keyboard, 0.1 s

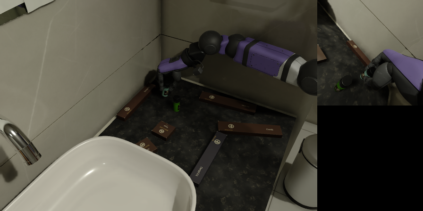R 16 638 800, -13 99 2, -97 -13 22, 14, tips 15 29 122, 24 58 122, 7 58 123, -8 28 65, -17 31 56. Camera 703, -1 67 74, 100 1 0

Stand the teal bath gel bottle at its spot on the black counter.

> d3 w7 e3 x14
